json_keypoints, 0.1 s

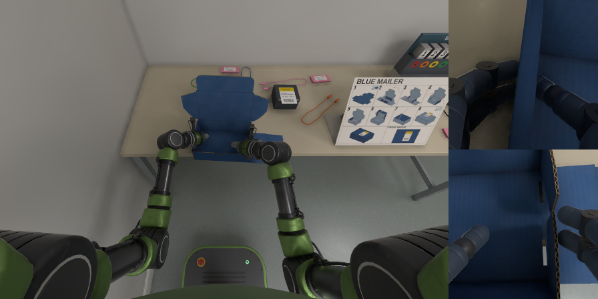R 566 -92 878, 66 0 -75, -2 -100 -1, 60, tips 0 -39 145, 12 38 147, -12 38 146. L 652 123 823, 68 0 -73, -1 -100 -1, 5, tips 0 12 143, 12 -10 145, -12 -11 145. Base. Head 0 58. Camera 99 -1 1576, 53 0 -85, 0 -100 0
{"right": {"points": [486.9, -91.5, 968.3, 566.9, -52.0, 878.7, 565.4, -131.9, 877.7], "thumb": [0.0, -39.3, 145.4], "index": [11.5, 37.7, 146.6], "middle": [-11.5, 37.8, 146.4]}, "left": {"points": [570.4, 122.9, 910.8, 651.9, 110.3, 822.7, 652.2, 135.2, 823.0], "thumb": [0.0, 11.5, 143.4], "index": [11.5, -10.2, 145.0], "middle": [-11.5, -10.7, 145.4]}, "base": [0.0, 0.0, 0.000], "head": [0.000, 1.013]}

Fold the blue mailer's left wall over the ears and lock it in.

{"right": {"points": [478.0, -107.1, 992.7, 555.2, -61.1, 901.7, 551.8, -149.5, 897.2], "thumb": [0.0, -44.5, 145.5], "index": [11.5, 43.0, 146.6], "middle": [-11.5, 43.1, 146.4]}, "left": {"points": [578.7, 122.4, 918.9, 657.3, 109.9, 828.2, 657.6, 134.7, 828.5], "thumb": [0.0, 13.0, 143.4], "index": [11.5, -10.3, 145.0]}, "base": [0.0, 0.1, 0.000]}
